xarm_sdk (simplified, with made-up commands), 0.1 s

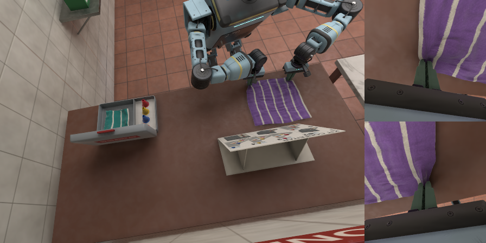R 382 -53 814, 1 1 -100, -26 -97 -1, 2. L 444 166 814, 1 -1 -100, -27 -96 0, 3. Base. Camera 949 -573 1816, -44 5 -90, 34 93 -11
right.set_servo_cartesian([382.2, -53.2, 813.6, -179.6, -0.2, -15.1])
right.set_gripper_position(19)
left.set_servo_cartesian([444.3, 165.8, 813.6, 179.7, -0.4, -15.8])
left.set_gripper_position(21)
base.move(0.0, 0.0, 0.0)

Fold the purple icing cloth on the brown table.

right.set_servo_cartesian([382.4, -53.9, 810.5, -179.7, -0.2, -15.1])
right.set_gripper_position(33)
left.set_servo_cartesian([444.2, 166.7, 810.6, 179.7, -0.2, -15.8])
left.set_gripper_position(45)
